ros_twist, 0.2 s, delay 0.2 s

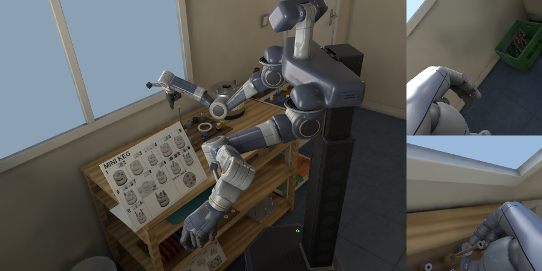R 572 -512 193, -1 -5 -100, -9 -100 5, 11, tips 15 28 125, 15 64 125, 7 44 74, -10 40 66, -22 39 59. L 445 502 257, 0 0 -100, -95 -33 0, 45, tips 15 -17 124, 24 -76 126, 7 -77 125, -10 -40 66, -21 -39 60. Base. Camera 406 1125 979, 1 -85 -52, -100 4 -8

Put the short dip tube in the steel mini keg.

right_twist: {linear: {x: 0.007, y: 0.004, z: -0.203}, angular: {x: 0.00, y: 0.00, z: 0.00}}
right_gripper: {position: 0.011}
right_thumb: {thumb_x: 0.000, thumb_y: 0.000, thumb_z: 0.000}
right_index: {index_x: 0.000, index_y: 0.000, index_z: 0.000}
right_middle: {middle_x: 0.000, middle_y: 0.000, middle_z: 0.000}
right_ring: {ring_x: 0.000, ring_y: 0.000, ring_z: 0.000}
right_little: {little_x: 0.000, little_y: 0.000, little_z: 0.000}
left_twist: {linear: {x: 0.000, y: 0.000, z: 0.000}, angular: {x: 0.00, y: 0.00, z: 0.00}}
left_gripper: {position: 0.044}
left_thumb: {thumb_x: 0.000, thumb_y: 0.000, thumb_z: 0.000}
left_index: {index_x: 0.000, index_y: 0.000, index_z: 0.000}
left_middle: {middle_x: 0.000, middle_y: 0.000, middle_z: 0.000}
left_ring: {ring_x: 0.000, ring_y: 0.000, ring_z: 0.000}
left_little: {little_x: 0.000, little_y: 0.000, little_z: 0.000}
cmd_vel: {linear: {x: 0.000, y: 0.000}, angular: {z: 0.00}}
